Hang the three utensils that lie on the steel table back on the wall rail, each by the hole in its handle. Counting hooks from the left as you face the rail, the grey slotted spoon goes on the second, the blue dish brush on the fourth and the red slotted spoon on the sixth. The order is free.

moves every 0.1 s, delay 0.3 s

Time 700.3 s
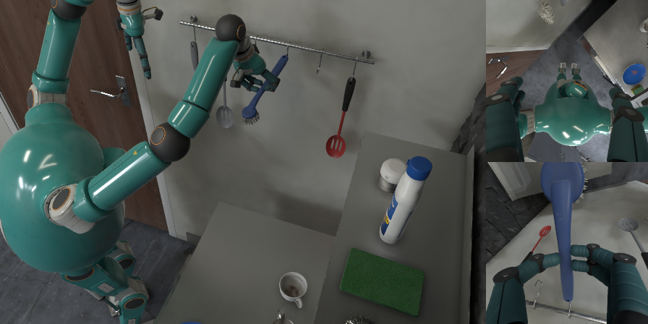C548 R515693492537591520417522551011t500483630i512511631m488512630e459683430 L429680508500600500541500409126t500575645i512426647m488426647e376658545

R500504499
hold
R500501501
R500501500t500510494i500493496m500493496
hold
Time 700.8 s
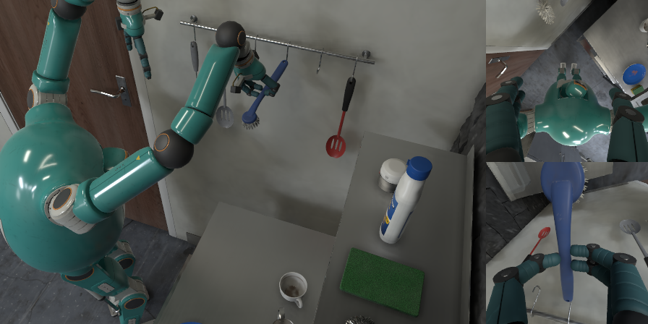C548 R515697492537591520417522551011t500483630i512511631m488512630e461685427 L429680508500600500541500409126t500575645i512426647m488426647e376658545

hold
R501503501503500499500
R501507502506499499500
R502512502510498498500
R503516502513497497500
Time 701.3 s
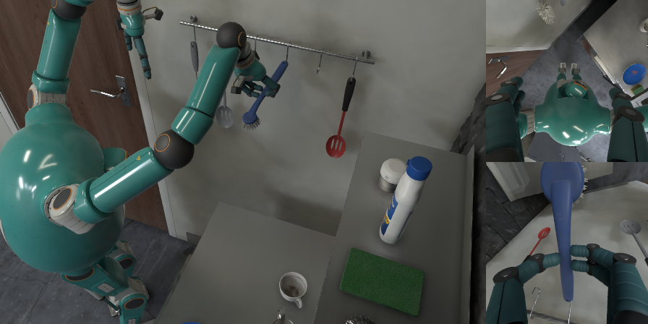C548 R515698492537591520417522551011t500483630i512511631m488512630e461685427 L429680508500600500541500409126t500575645i512426647m488426647e376658545

R503518503514497497500
R503518505515497497500
R504518507516497496500
R505519507516497495500
R506519508517497494500
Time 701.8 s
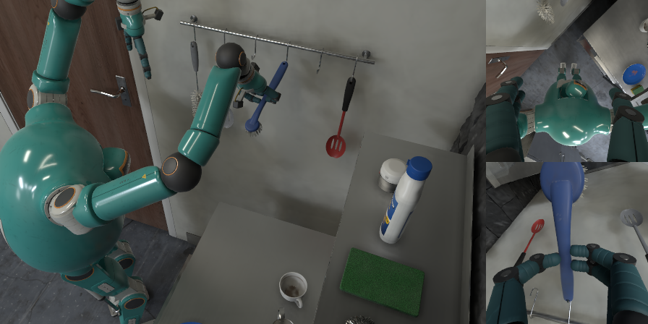C548 R517705494539584538416516552011t500483630i512511631m488512630e466692413 L430680508500600500541500409126t500575645i512426647m488426647e376658545

R507519509517496494500
R507517510516496494500
R507516512516497493500e501520483
R508516513517498493500
R508515514517498493500
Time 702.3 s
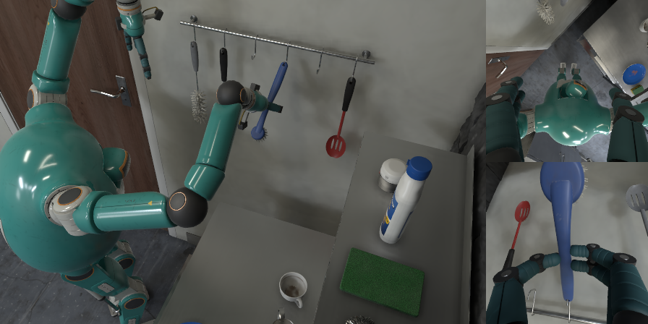C548 R520714499543564563414508551011t500483630i512511631m488512630e469705398 L429680508500600500541500409126t500575645i512426647m488426647e376658545

R509515515516498493500
R509512517516498492500
R509511518516498492500
R509510519516498492500
R510509519516498491500m500493498
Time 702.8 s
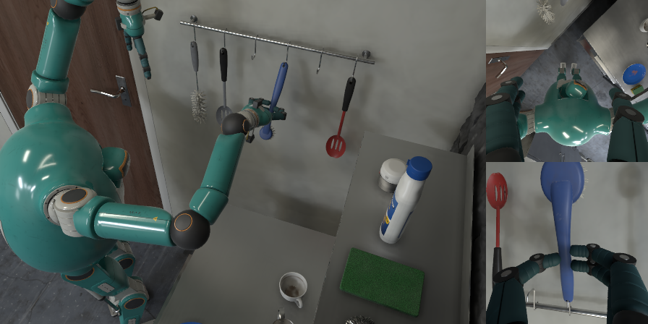C548 R523721505547540579413504549011t500483630i512511631m488512630e471717391 L429680508500600500541500409126t500575645i512426647m488426647e376658545

R509507519515499492500
R508505515512500494500
R506503510508500495500
hold
R501501501
